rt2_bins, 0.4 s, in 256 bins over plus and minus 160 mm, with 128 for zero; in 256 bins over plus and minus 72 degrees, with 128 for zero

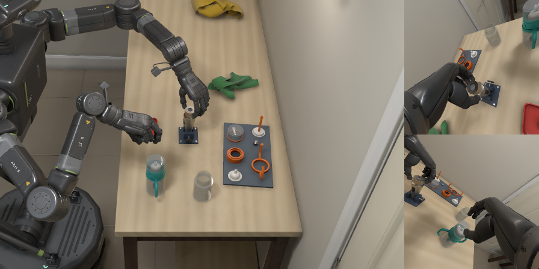R 493 -159 1066, 30 4 -95, 95 12 30, 35, tips 15 22 124, 24 72 126, 6 72 125, -10 40 66, -22 39 60. L 599 84 980, 0 1 -100, -80 60 0, 39, tips 15 -20 124, 22 -74 125, 4 -73 126, -13 -68 122, -28 -70 109. Base. Camera 719 -1328 2356, -3 69 -73, 99 12 7

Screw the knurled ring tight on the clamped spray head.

0 128 128 128 128 128 128 162 128 128 128 128 128 128 128 128 128 128 128 128 128 128 128 128 128 127 129 128 206 149 128 128 128 128 129 128 128 129 127 128 126 128 128 126 128 128 128 128
